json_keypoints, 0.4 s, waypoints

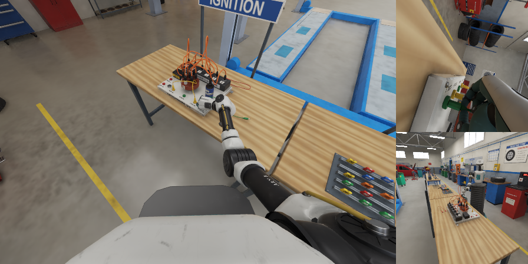R 706 -49 64, 89 6 -45, -6 100 1, 0, tips 15 39 104, 19 54 108, 7 45 63, -10 43 56, -22 42 51. Base. Head -1 55. Camera 70 -3 664, 56 -1 -83, -2 -100 0
{"arm": {"points": [598.7, -56.6, 117.8, 706.2, -58.9, 63.6, 704.9, -38.9, 63.9], "thumb": [14.9, 39.3, 103.7], "index": [18.8, 53.8, 108.2], "middle": [6.6, 45.0, 62.8], "ring": [-10.5, 42.7, 55.9], "little": [-21.9, 41.8, 50.8]}, "base": [0.0, 0.0, 0.000], "head": [-0.022, 0.961]}

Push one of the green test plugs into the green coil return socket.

{"arm": {"points": [590.0, -59.8, 95.2, 696.5, -62.1, 38.9, 695.0, -42.1, 39.0], "thumb": [19.8, 53.8, 95.6], "index": [23.1, 35.7, 96.2], "middle": [6.6, 45.1, 62.8], "ring": [-10.6, 42.4, 55.9], "little": [-21.5, 41.8, 50.7]}}
